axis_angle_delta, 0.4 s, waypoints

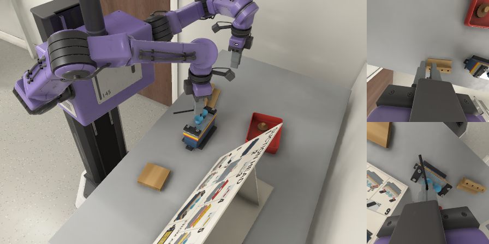R 396 94 142, 0 0 -100, -82 57 0, 4. L 344 378 147, 0 0 -100, 30 -95 0, 15. Base. Camera 819 -470 808, -45 53 -72, 75 66 1

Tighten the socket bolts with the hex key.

right position: -3.3 6.4 -0.4; rotation: -0.06 -0.01 1.00 3.6; gripper: 0.0
left position: 0.0 0.1 0.0; rotation: -0.98 -0.22 0.01 0.1
base: 0.0 0.0 0.0
